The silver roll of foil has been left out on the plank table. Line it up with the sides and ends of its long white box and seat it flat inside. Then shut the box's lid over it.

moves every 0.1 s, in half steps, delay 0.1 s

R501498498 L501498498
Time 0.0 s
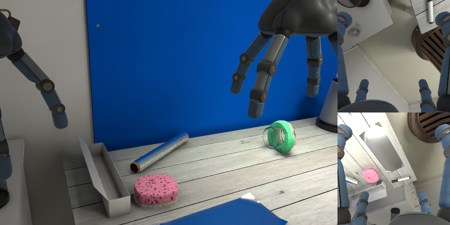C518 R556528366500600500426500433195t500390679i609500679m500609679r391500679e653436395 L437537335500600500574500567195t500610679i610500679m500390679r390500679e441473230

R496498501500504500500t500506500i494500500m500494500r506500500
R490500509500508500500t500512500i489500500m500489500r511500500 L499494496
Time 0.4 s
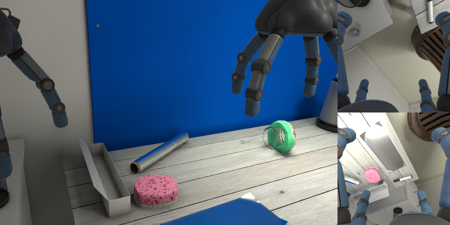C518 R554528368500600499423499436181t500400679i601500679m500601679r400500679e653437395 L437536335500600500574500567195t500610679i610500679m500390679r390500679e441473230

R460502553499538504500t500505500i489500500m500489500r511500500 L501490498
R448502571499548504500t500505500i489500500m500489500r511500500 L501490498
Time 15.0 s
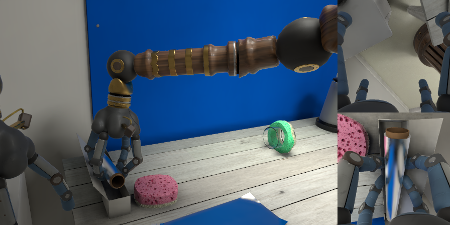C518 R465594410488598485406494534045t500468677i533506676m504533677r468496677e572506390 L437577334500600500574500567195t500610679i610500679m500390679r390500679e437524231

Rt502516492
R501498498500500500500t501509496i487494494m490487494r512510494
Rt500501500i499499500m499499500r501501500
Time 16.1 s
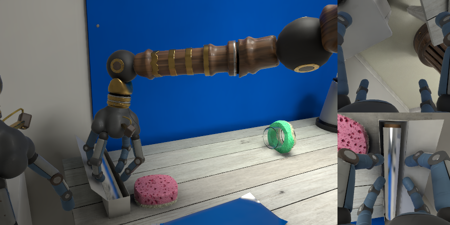C518 R465593410488598486406494534065t500456678i543503678m501541677r460498677e572506390 L437576334500600500574500567195t500610679i610500679m500390679r390500679e437524231

Rm499506502r489504503
Rr489503503
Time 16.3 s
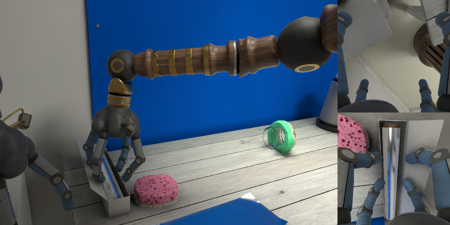C518 R465593410488598486406494534067t500455678i545501678m500542678r457500677e572506390 L437576334500600500574500567195t500610679i610500679m500390679r390500679e437524231

Ri500499500m500506502
hold
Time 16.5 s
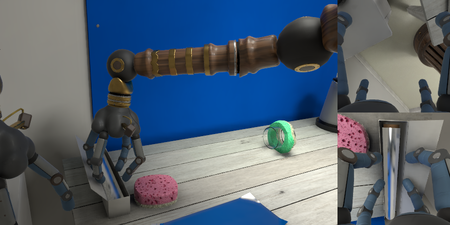C518 R465593410488598486406494534069t500455678i545501679m499544678r455502677e572506390 L437576334500600500574500567195t500610679i610500679m500390679r390500679e437524231

R502498500r491500504
R502490500m500506502
R500480502502500500500r493499503
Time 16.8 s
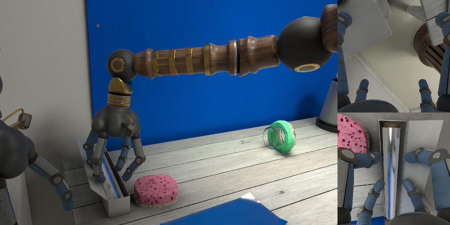C518 R465593410488598486406493534070t500455678i545500679m499545679r453502678e572506390 L437577334500600500574500567195t500610679i610500679m500390679r390500679e437524231

R499466504505502497500r498499501
R494454510513502493500m501498499r506498498
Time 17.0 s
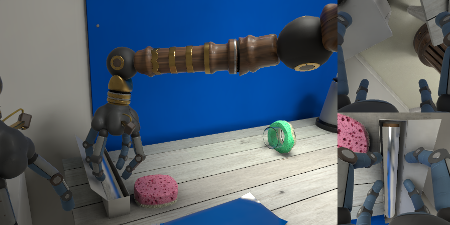C518 R465591411488598487406493534074t500455678i545500679m499549680r447502681e573505391 L437577334500600500574500567195t500610679i610500679m500390679r390500679e437524231

R487448516524502490500m501496499r507499498
R485454516526502489500r506499498
